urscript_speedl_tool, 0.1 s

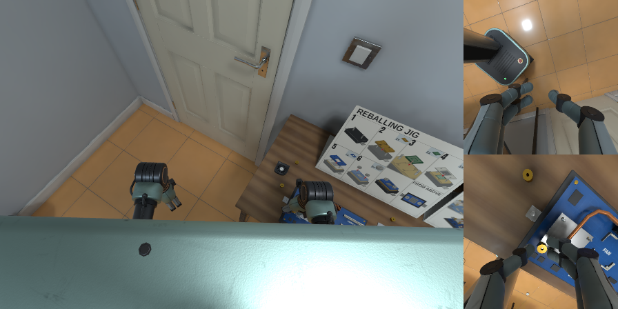R 236 823 164, 0 100 0, 99 0 12, 18, tips 0 -18 145, 12 17 147, -12 17 147. L -224 790 200, -3 100 -3, -62 1 78, 24, tips 0 21 145, 12 -20 147, -12 -20 146. Base. Camera 872, 0 90 44, 100 0 0

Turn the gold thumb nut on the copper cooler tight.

speedl(in_tool([-0.003, 0.002, 0.000, -0.01, 0.01, -2.18]), a=5) # right
rq_move(218) # right
set_thumb([0.000, 0.000, 0.000]) # right
set_index([0.000, 0.000, 0.000]) # right
set_middle([0.000, 0.000, 0.000]) # right
speedl(in_tool([0.000, 0.000, 0.000, 0.00, 0.00, 0.00]), a=5) # left
rq_move(207) # left
set_thumb([0.000, 0.000, 0.000]) # left
set_index([0.000, 0.000, 0.000]) # left
set_middle([0.000, 0.000, 0.000]) # left
set_base([0.000, 0.000, 0.00])
